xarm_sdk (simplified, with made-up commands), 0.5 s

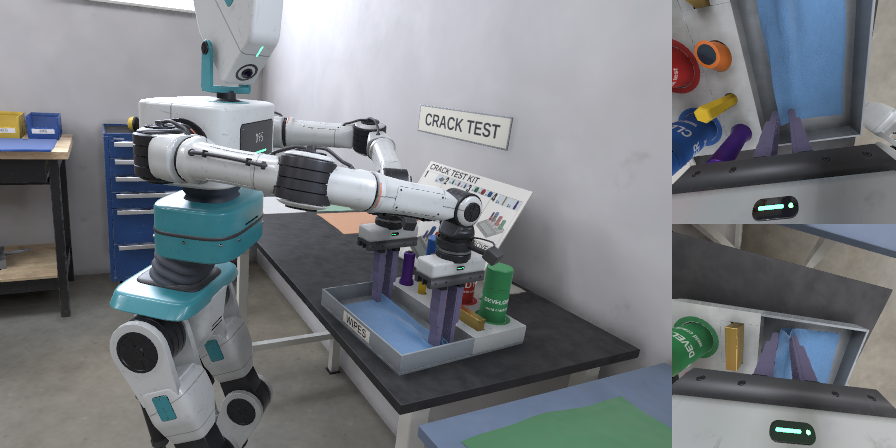R 589 -169 26, 1 0 -100, -76 -64 0, 22. L 456 -10 26, 0 0 -100, -76 -64 0, 17. Base. Camera 527 -1069 489, -17 95 -28, 98 20 8
right.set_servo_cartesian([588.7, -169.2, 26.1, -179.9, -0.3, -49.9])
right.set_gripper_position(144)
left.set_servo_cartesian([456.0, -10.0, 26.4, -180.0, 0.0, -49.8])
left.set_gripper_position(115)
base.move(0.0, 0.0, 0.0)

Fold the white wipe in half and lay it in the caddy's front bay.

right.set_servo_cartesian([594.4, -162.7, 31.7, -180.0, -0.1, -50.2])
right.set_gripper_position(143)
left.set_servo_cartesian([462.6, -5.3, 32.0, -180.0, 0.1, -49.9])
left.set_gripper_position(147)
